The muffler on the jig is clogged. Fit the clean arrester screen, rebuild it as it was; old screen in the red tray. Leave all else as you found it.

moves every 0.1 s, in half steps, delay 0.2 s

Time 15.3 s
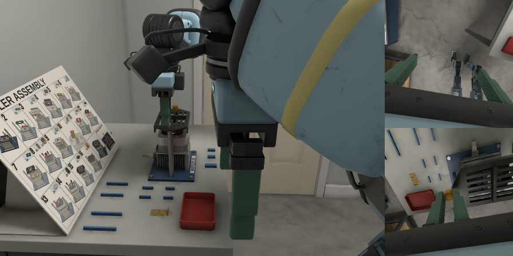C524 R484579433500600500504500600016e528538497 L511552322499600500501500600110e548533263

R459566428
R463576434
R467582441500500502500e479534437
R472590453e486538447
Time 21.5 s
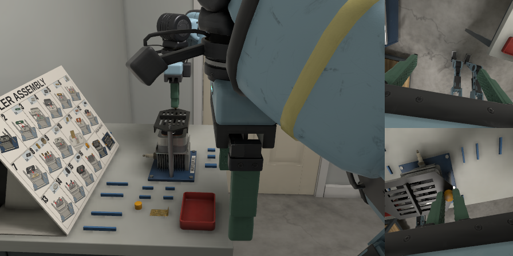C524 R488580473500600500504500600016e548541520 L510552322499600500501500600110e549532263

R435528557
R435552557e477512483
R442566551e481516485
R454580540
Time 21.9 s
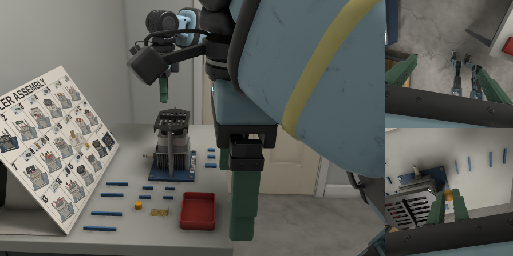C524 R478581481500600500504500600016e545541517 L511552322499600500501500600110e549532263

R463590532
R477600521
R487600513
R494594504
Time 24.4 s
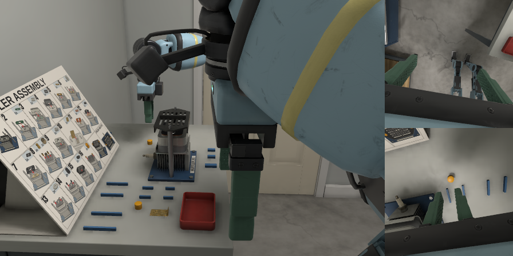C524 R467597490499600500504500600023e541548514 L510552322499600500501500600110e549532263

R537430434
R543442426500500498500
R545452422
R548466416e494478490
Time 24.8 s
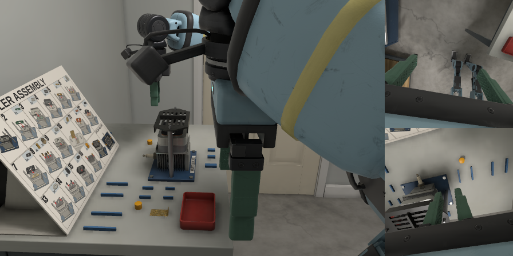C524 R474580478499600500504500600023e542541514 L511552322499600500501500600110e548533263

R548482414
R541506428
R528528449
R515530473
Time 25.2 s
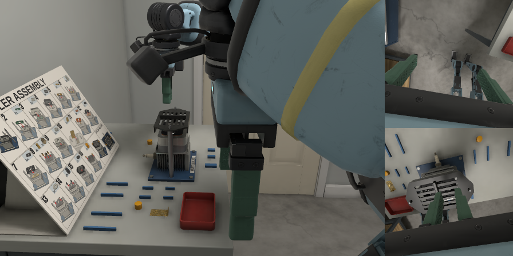C524 R485574460499600501504499600023e540537512 L511552322499600500501500600110e548533263

R506520492
hold
hold
hold
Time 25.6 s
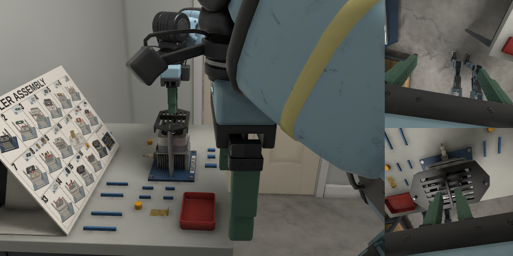C524 R488579455500600500504500600023e539539511 L510552322499600500501500600110e548533263

R498510500
R498518500
R498520502
R500514502
R500508500
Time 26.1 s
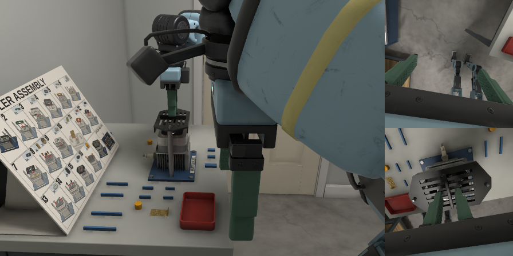C524 R488581455500600500504500600023e539540511 L511552322499600500501500600110e549533263

hold
hold
R500500500500500500478
hold
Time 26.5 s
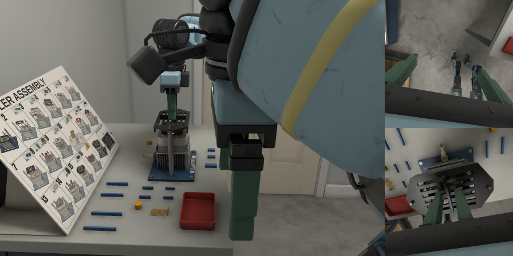C524 R488583456500600500504500600023e539541512 L511552322499600500501500600110e549533263

hold
hold
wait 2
R500484500
R502468504
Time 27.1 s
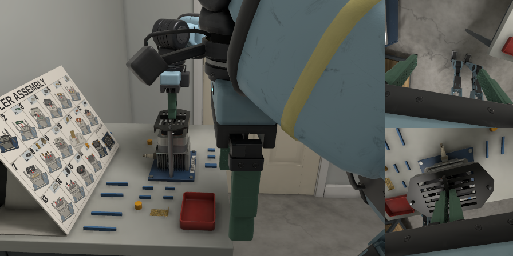C524 R488583455500600500504500600005e539541512 L511552322499600500501500600110e549533263

R507460526
R514460553
R521460577e546486540
R524462591e556486546
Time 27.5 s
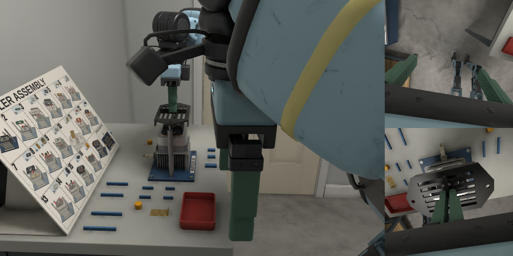C524 R488578457500600500504500600005e540539513 L510552321499600500501500600110e549533263

R526472599
R527486603
R527504603
R526528597
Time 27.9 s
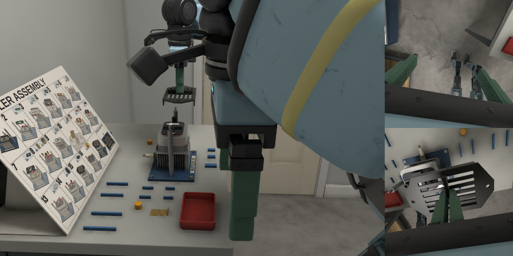C524 R493570476500600500504500600005e551537522 L511552322499600500501500600110e549533263

R522556581
R517578563
R510594542
R505602522e525522511
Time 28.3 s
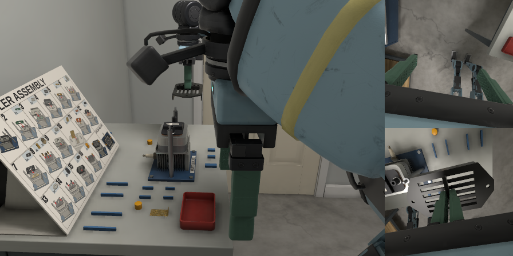C524 R497574495500600500504500600005e564542530 L511552322499600500501500600110e549533263

R500606508e514520505
R500604502e510524504
R500594500e500518500
R500580500e500516500
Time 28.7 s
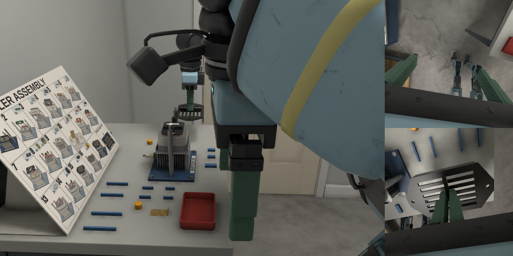C524 R499597502501600500504500600005e570547533 L511552322499600500501500600110e549533263

R498548500
R500526500
R500510500
hold
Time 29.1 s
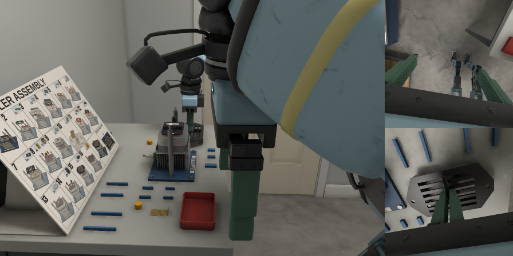C524 R499614502500600500504500600005e570551533 L510552322499600500501500600110e549533263

hold
R500502500500500500517
hold
hold
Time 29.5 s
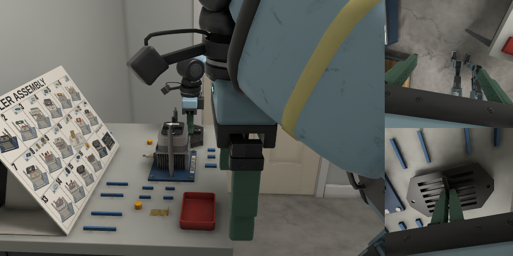C524 R499615502500600500504500600007e570551533 L511552322499600500501500600110e549533263

hold
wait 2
R500490500
R500478500500502500500
R500454500500510500500
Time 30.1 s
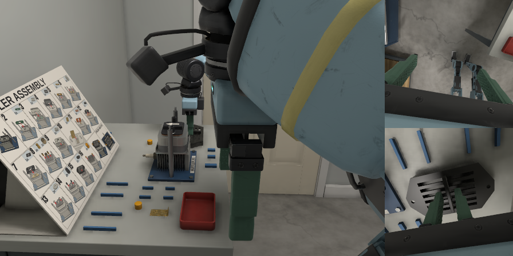C524 R499615502500600500504500600022e570551533 L511552322499600500501500600110e549533263

R500430498500520500500
R500410490500530500500
R497404478500536500500
R490408458500538500500
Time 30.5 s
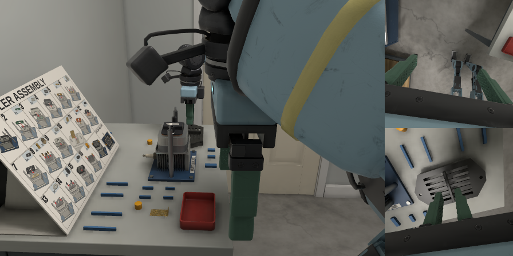C524 R499604502500600500515500599022e570549533 L511552322499600500501500600110e549533263

R485416441500538500500
R483430425498538498500e447470474
R480442415498538498500
R480454407500538500500
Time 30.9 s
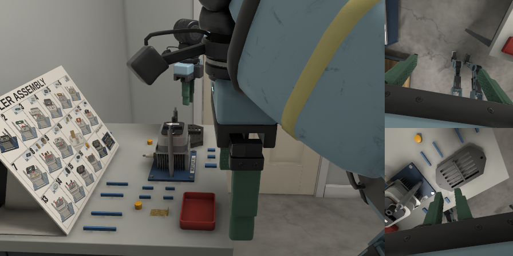C524 R497584492499600500542500591022e565545530 L511552322499600500501500600110e549533263

R478464403500538500500
R475476399500538500500
R475486397498540500500
R477504399498540500500e442488447
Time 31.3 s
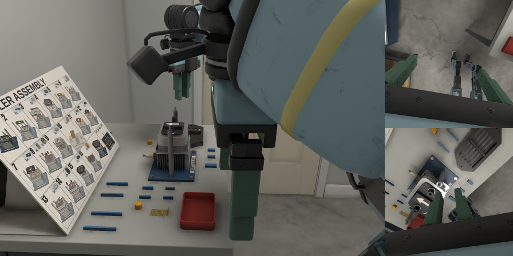C524 R493575472500600500565500576022e552539522 L511552322499600500501500600110e548533263

R478522405500538500500e448490446
R483540427500532500500
R488552452498526500500
R495546480498514500500
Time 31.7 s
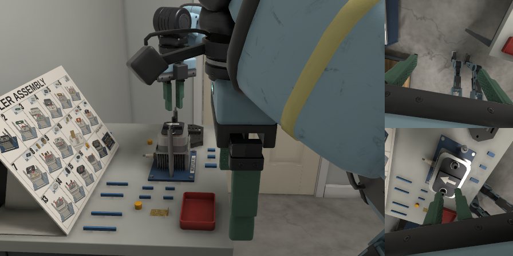C524 R488577451500600501584500554022e539537510 L511552322499600500501500600110e548533263

R500524496
R500508500
R500502500500500500500
hold
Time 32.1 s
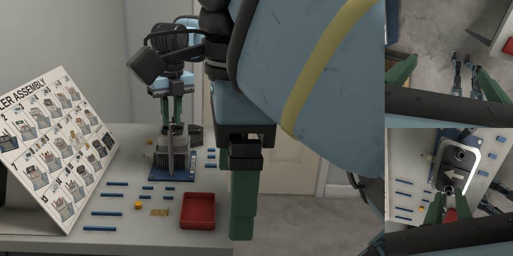C524 R487585447500600500589500547022e535540507 L510552322499600500501500600110e549532263

hold
R500510500
R500518500500500500478
R500514500
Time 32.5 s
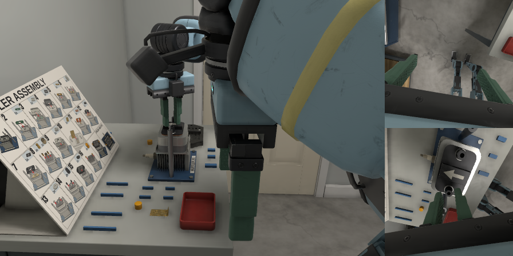C524 R487585447500600500589500546022e535540507 L510552322499600500501500600110e549532263

hold
hold
R500502500500492500500
R500502500500454500500
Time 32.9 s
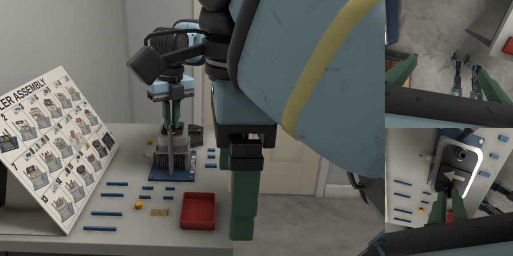C524 R487587447500600500589500546012e535541507 L511552322499600500501500600110e549532263

R500502500500414502500
R500502500500392502500e500498500
R500502500502386500500
R500502500502388500500
